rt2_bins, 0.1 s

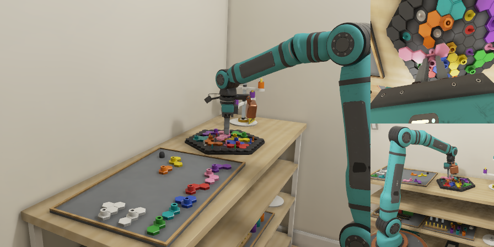R 541 -444 74, 0 0 -100, 13 -99 0, 18. Camera 433 1058 511, 18 -95 -26, -98 -19 0

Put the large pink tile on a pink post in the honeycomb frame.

0 128 128 123 128 128 128 255
